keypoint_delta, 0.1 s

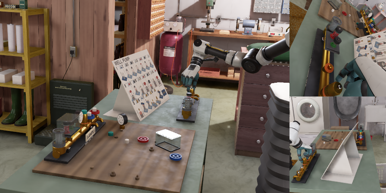R 272 512 1913, -1 100 0, -57 0 -82, 23, tips 14 21 124, 15 73 125, 7 44 74, -10 40 66, -21 39 59. Base. Camera 1482, 1 28 96, 100 -4 0

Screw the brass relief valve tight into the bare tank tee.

R500499499497500497505501503t500500500m500500500r500500500l500500500 B500500500
